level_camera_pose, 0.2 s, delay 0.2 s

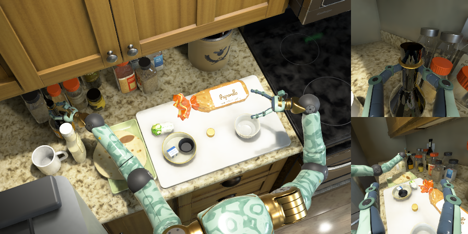R 221 1211 676, -99 7 7, 8 4 100, 83, tips 0 -50 96, 0 49 97. L -458 1298 716, -90 13 42, 42 1 91, 19, tips 0 16 96, 0 -14 96. Camera 1477, -2 89 46, 100 2 0
R555803419401507507508504600083t500500500i500500500 L386825429410513542542501591019t500500500i500500500

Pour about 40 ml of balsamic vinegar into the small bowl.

L386825429410513542542501591003t500473484i500534476
